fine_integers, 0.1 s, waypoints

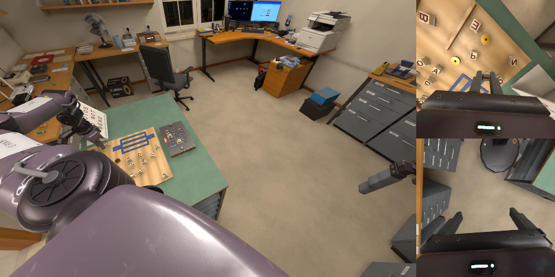R 386 -217 380, 0 0 -100, 0 100 0, 110. L 149 755 78, 0 0 -100, -15 99 0, 18. Base. Head 35 50. Camera 115 47 662, 53 37 -77, 57 -82 0
38583,-21703,38045,-12,-31402,15,11000,14899,75477,7822,-2375,31314,-4,1797,0,0,0,6120,8726

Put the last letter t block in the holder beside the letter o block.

38583,-21703,38045,-13,-31408,-5,11000,23674,68197,8822,8263,30323,-7,1029,49,-19,-2,5982,8727
